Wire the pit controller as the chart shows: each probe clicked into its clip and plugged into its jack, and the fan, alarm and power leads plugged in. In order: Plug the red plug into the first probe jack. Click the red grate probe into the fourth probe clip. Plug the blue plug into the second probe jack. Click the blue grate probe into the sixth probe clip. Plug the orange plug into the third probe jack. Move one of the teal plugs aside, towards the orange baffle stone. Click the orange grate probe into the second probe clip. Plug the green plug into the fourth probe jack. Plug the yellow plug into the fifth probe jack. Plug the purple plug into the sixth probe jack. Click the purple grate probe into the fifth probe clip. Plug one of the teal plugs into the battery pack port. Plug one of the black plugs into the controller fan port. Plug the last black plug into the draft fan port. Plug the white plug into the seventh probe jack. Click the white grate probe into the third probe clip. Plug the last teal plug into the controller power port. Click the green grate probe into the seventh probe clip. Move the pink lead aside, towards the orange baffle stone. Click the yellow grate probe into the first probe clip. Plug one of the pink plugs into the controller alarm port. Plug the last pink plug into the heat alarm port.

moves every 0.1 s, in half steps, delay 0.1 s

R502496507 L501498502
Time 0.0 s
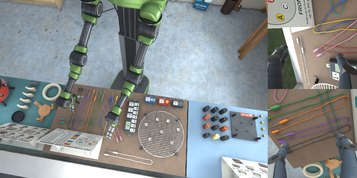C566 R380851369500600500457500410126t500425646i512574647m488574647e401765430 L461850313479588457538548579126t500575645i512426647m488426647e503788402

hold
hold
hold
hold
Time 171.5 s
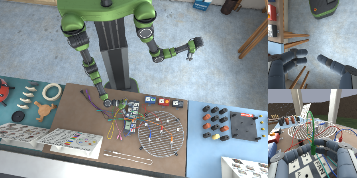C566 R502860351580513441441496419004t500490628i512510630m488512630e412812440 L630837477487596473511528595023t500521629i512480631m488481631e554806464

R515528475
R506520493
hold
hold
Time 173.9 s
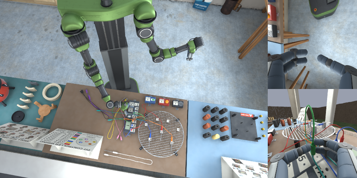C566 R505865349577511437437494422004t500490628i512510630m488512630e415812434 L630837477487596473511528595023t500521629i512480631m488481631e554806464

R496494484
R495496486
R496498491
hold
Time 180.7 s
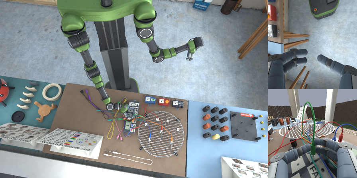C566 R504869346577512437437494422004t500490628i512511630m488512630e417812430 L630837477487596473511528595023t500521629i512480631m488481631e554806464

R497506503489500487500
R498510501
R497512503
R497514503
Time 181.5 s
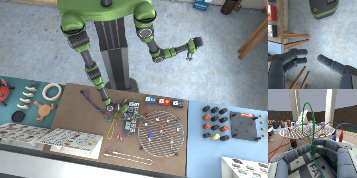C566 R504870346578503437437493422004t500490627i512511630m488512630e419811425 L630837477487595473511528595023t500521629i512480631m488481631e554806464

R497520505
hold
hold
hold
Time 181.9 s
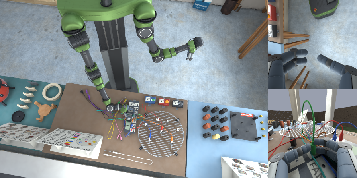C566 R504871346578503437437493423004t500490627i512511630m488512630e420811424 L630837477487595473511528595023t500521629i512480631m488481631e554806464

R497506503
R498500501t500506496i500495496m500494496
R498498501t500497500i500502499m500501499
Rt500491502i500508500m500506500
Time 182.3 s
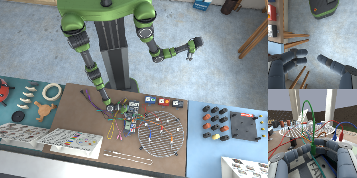C566 R504871346578504437437493422005t500490627i512511630m488512630e420811424 L630837477487595473511528595023t500521629i512480631m488481631e554806464

Rt500490502i500508500m500507500
Rt500491502i500508501m500507501
R498498501t500496501i500503501m500506501
Ri500501500
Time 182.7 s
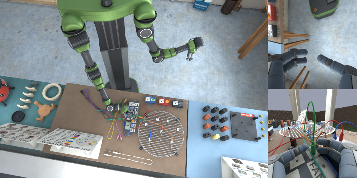C566 R504871346578504437437493422022t500480629i512519630m488519630e419811425 L630837477487596473511528595023t500521629i512480631m488481631e554806464

Rm500503501
Rt500501500
hold
Rm500501500
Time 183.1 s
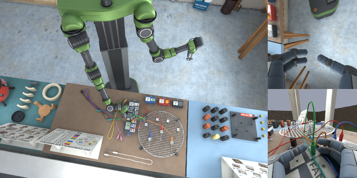C566 R504871346578504437437493422024t500479630i512519630m488521631e420811424 L630837477487596473511528595023t500521629i512480631m488481631e554806464

hold
Rm500499500
hold
hold
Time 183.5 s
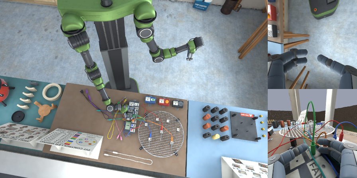C566 R504871346578503437437493422023t500480630i512519630m488521631e420811424 L630837477487596473511528595023t500521629i512480631m488481631e554806464

hold
Rm500499500
hold
hold
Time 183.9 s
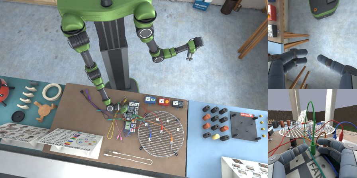C566 R504871346578503437437493422022t500480630i512519630m488520631e420811424 L630837477487596473511528595023t500521629i512480631m488481631e554806464

hold
hold
hold
hold
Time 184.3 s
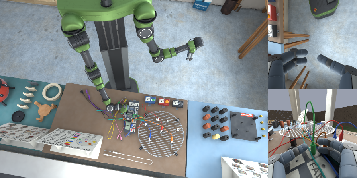C566 R504871346578504437437493422022t500480630i512519630m488519631e420811424 L630837477487596473511528595023t500521629i512480631m488481631e554806464

Rm500499500
hold
hold
hold
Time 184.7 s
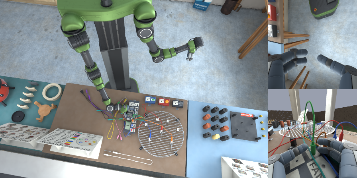C566 R504871346578504437437493422022t500480630i512519630m488519631e420811424 L630837477487596473511528595023t500521629i512480631m488481631e554806464

hold
hold
hold
hold
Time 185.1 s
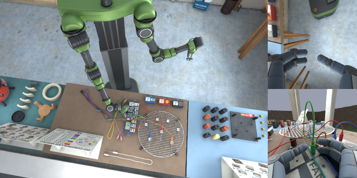C566 R504871346578504437437493422022t500480630i512519630m488519631e420811424 L630837477487596473511528595023t500521629i512480631m488481631e554806464

hold
hold
hold
hold
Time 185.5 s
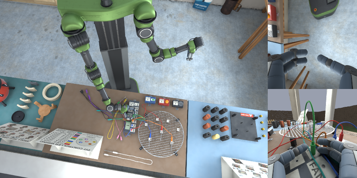C566 R504871346578504437437493422022t500480630i512519630m488519631e420811424 L630837477487596473511528595023t500521629i512480631m488481631e554806464

hold
hold
Rm500501500
hold
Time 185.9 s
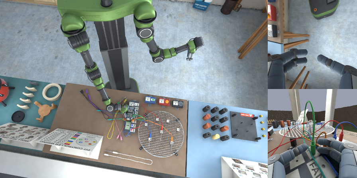C566 R504871346578504437437493422022t500480630i512519630m488519631e420811424 L630837477487596473511528595023t500521629i512480631m488481631e554806464

hold
hold
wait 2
R479494517
R461482531
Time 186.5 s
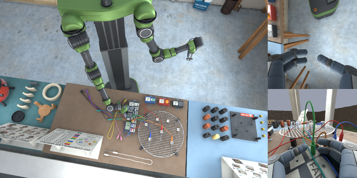C566 R504871346578504437437493422022t500480630i512519630m488520631e420811424 L630837477487596473511528595023t500521629i512480631m488481631e554806464

R448450542m500499500
R445416544504498501500
R439404536527498507500
R431412526554498516500
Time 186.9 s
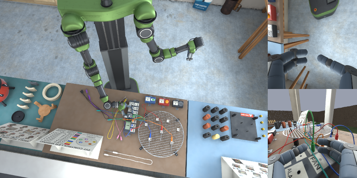C566 R499867350578504437437494422022t500480630i512519630m488519631e413812436 L630837477487596473511528595023t500521629i512480631m488481631e554806464

R424426516575506528500
R418436506584514536500m500501500
R416442499586526543500
R415446495581534546500
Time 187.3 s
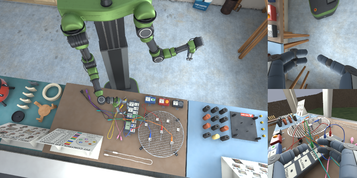C566 R487853354574535443436512424022t500480630i512519630m488519631e408811451 L630837477487595473511528595023t500521629i512480631m488481631e554806464

R427456494566536540500
R445468496548532531500
R468480498
R484490500514510510500
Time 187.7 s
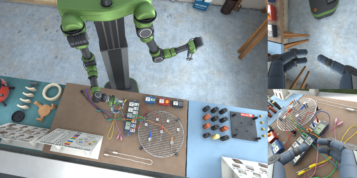C566 R475847354555568452422522441022t500480630i512519630m488520631e408811453 L630837477487596473511528595023t500521629i512480631m488481631e554806464

R494496500505504503500
hold
hold
hold
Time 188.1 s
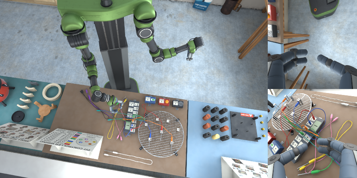C566 R473846354547576455417522449022t500480630i512519630m488520631e408811453 L630837477487596473511528595023t500521629i512480631m488481631e554806464

B497502500
B489507500
B477515501
B466523501
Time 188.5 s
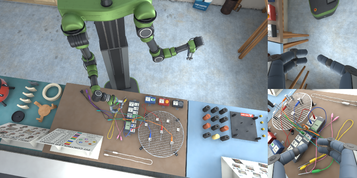C566 R473846356548576455417522449022t500480630i512519630m488520631e409811455 L631836479487596474512528595023t500521629i512480631m488481631e555806466

B458529501
B452532501
B450534501
B452533501
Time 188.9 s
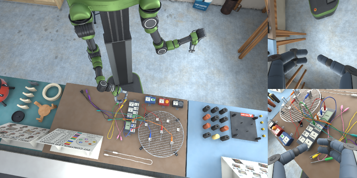C566 R483845379548575455417522448022t500480630i512519630m488520631e417811475 L640837503487595473511528595023t500521629i512480631m488481631e563806486

B457529501
B464524501
B473518500
B485510500
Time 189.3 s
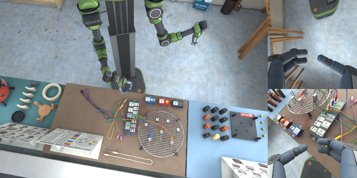C566 R492845398548575455417521448022t500480630i512519630m488520631e426811495 L648837523487595473511529595023t500521629i512480631m488481631e571806507

hold
hold
hold
hold
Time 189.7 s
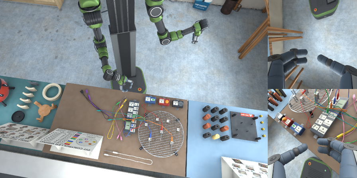C566 R492846400548575455417522448022t500480630i512519630m488520631e428811499 L649836524488596473511528595023t500521629i512480631m488481631e573806511

hold
hold
hold
hold
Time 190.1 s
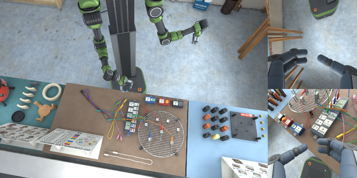C566 R493845400548575455417522448022t500480630i512519630m488520631e428811499 L649837525487595473511528595023t500521629i512480631m488481631e573806511

hold
hold
R498508500e500508500 L498506500e502508500
R500522502e500522500 L500522502e502522500
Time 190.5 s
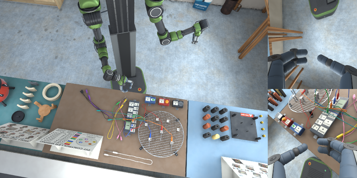C566 R492846400548575455417522448022t500480630i512519630m488520631e428811499 L649837524487596473511528595023t500521629i512480631m488481631e573806511

R499540504e500538500 L499540504e500538500
R498556501e500548500 L497556503e498550500
R498564501e500554500 L498562501e496554499
R498560501e500554500 L498560500e498556500
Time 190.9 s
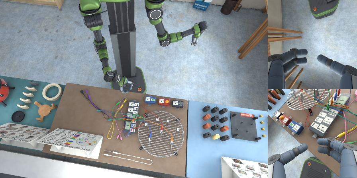C566 R493852400548575455417522448022t500480630i512519630m488520631e428815499 L649844525487595473511528595023t500521629i512480631m488481631e573811511

R498556501e500556500 L498556500e500556500
R498556501e500556500 L498554501e500556500
R498556501e500556500 L498554501e500556500
R498550501e500556500 L498550501e502556500
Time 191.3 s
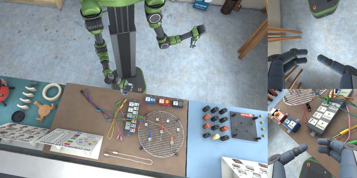C566 R493861400548575455417522448022t500480630i512519630m488520631e428824499 L649852525487596473511528595023t500521629i512480631m488481631e573820511

R498538501e500552500 L498538501e504552501
hold
hold
hold
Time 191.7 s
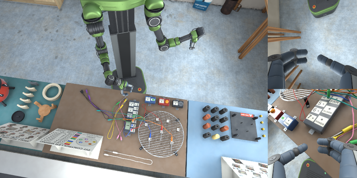C566 R493868400548576455417522448022t500480630i512519630m488520631e428833499 L649859525487596473511528595023t500521629i512480631m488481631e573828511

hold
R489500495513512507500
R478500488527528515500
R464500480547552525500
R453502475560572530500
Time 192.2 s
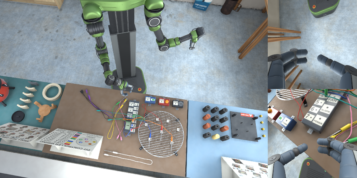C566 R491868400543579457414522454022t500480630i512519630m488520631e428833498 L649859525487596473511528595023t500521629i512480631m488481631e573828511

R447502472567588530500
R447504472565600527500
R454512472562604524500
R465520475555602520500
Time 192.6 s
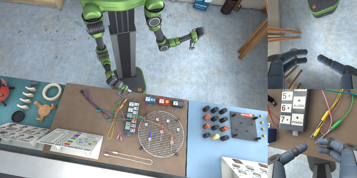C566 R483869396513596476401514502022t500480630i512519630m488520631e430834489 L649859525487596473511528595023t500521629i512480631m488481631e573828511

R479522478541584517500
R489520485529562514500
R496512493516536508500
hold
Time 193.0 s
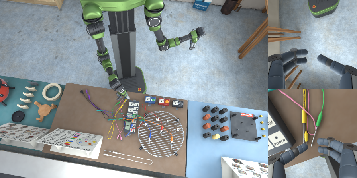C566 R478873392496600500413497550022t500480630i512519630m488520631e434834479 L649859525487596473511528595023t500521629i512480631m488481631e573828511

R498502501
hold
hold
R498506501
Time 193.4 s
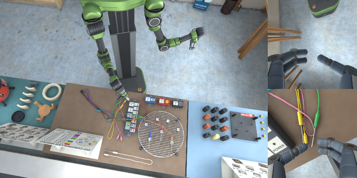C566 R478874392494600504418493556022t500480630i512519630m488520631e434834478 L649859525487596473511528595023t500521629i512480631m488481631e573828511

R498514501
R498524501
R497530503500498500500
R497534503
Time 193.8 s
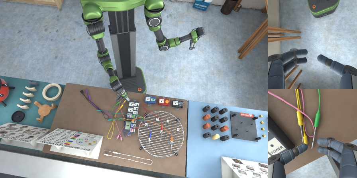C566 R478876392494600504418493556022t500480630i512519630m488520631e434834478 L649859525487596473511528595023t500521629i512480631m488481631e573828511

R498536501
R498532501
R500524502500500500500
R503514511
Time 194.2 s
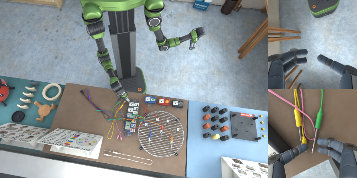C566 R478882392494600504417493556022t500480630i512519630m488520631e434834479 L649859525487596473511528595023t500521629i512480631m488481631e573828511

R512508519
R517504529t500498501
R522504535t500497502
R523504539t500496502
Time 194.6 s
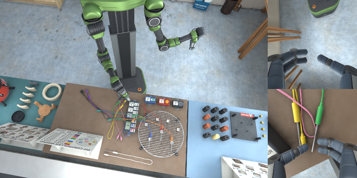C566 R480883394494600504417493556020t500482628i512519630m488520631e434834480 L649859525487596473511528595023t500521629i512480631m488481631e573828511

R523502541
R523502539
R524496537t500501500
R518490534t500501500
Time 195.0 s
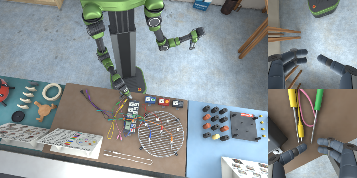C566 R484883401494600504417493556024t500479630i512519630m488520631e432835484 L649859525487596473511528595023t500521629i512480631m488481631e573828511

R514480526
R512472511
R511466497
R512464485
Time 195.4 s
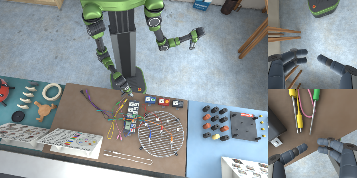C566 R487880404494600504417493556023t500480630i512519630m488520631e431835485 L649859525487596473511528595023t500521629i512480631m488481631e573828511

R513464481
R511470480
R508478485
R504486491
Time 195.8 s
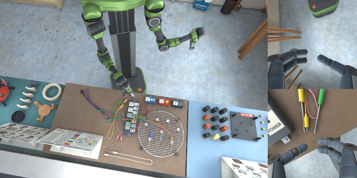C566 R489875401494600504417493556023t500480630i512519630m488520631e433834482 L649859525487596473511528595023t500521629i512480631m488481631e573828511

hold
R500496500
hold
hold
hold
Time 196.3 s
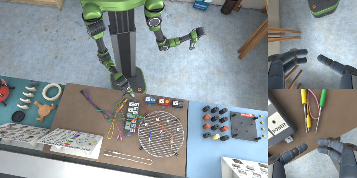C566 R490874400494600504417493556023t500480630i512519630m488520631e434834480 L649859525487596473511528595023t500521629i512480631m488481631e573828511

R491502496
R483504487500502500500
R471508478500504500500
R460510469
R456510464500506500500
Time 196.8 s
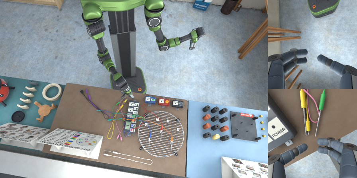C566 R487875398494600504418493557023t500480630i512519630m488520631e434834480 L649859525487596473511528595023t500521629i512480631m488481631e573828511

R452512461
R452512461498506500500
R454514463498506500500 L498498501
R462522470
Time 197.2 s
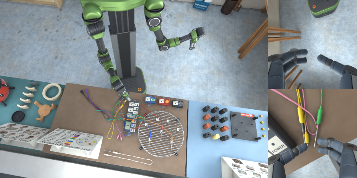C566 R481877392494600504419493558023t500480630i512519630m488520631e435834478 L649859525487596473511528595023t500521629i512480631m488481631e573828511

R471532478
R481532487
R489528495
hold
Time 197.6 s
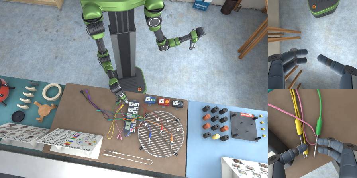C566 R476881388495600504420493560023t500480630i512519630m488520631e435834476 L649859525487596473511528595023t500521629i512480631m488481631e573828511

R498508501
hold
hold
hold
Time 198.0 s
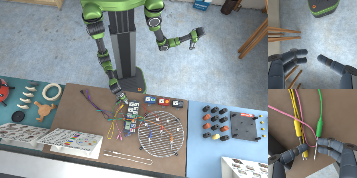C566 R475883388495600504420493560022t500480629i512519630m488520631e435834476 L649859525487596473511528595023t500521629i512480631m488481631e573828511

Rt500499500
R499500504
R502502507
R507500512
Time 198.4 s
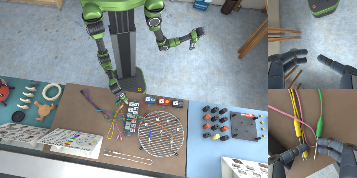C566 R476883388495600504420493560022t500480629i512519630m488520631e435834477 L649859525487596473511528595023t500521629i512480631m488481631e573828511

R512500518
R515500522
R516500525
R516500527
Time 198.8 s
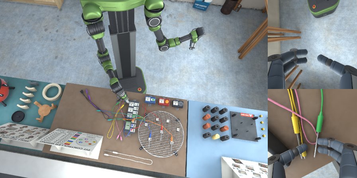C566 R478883390494600504420493560023t500480629i512519630m488520631e434834478 L649859525487596473511528595023t500521629i512480631m488481631e573828511

R518500527t500499501
R518500527
R518498525
R518500527t500501500
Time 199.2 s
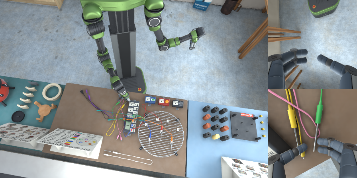C566 R481883394495600504421494560023t500480630i512519630m488520631e433834480 L649859525487596473511528595023t500521629i512480631m488481631e573828511

R518502527t500499500
R520504528t500499500
R520504526
R515500520
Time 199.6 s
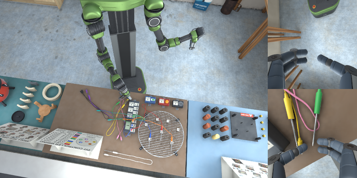C566 R484883398495600504421494560023t500480629i512519630m488520631e432835483 L649859525487596473511528595023t500521629i512480631m488481631e573828511

R510500517
R505494512
R502484509
R505472503
